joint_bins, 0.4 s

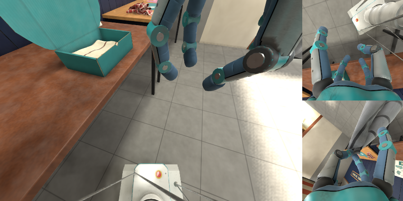R joints 81 93 -50 106 77 -81 -35, 515 -462 486, 69 -20 -70, 34 94 7, 0, tips 0 -7 123, 75 0 122, 0 6 122, -76 0 122. L joints 102 14 -81 109 -83 78 -52, 254 -56 220, -1 1 -100, -97 -24 0, 29, tips 0 25 123, 76 0 122, 0 -18 123, -33 0 123. Torso joints 501. Base. Head 0 52. Camera 151 0 287, 62 0 -79, 0 -100 0

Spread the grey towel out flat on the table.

127 129 128 128 128 129 128 0 128 128 128 128 128 128 128 128 128 128 128 128 128 128 128 128 128 128 128 59 128 128 128 128 128 128 128 128 128 128 128 128 128 126 128 128 128 128
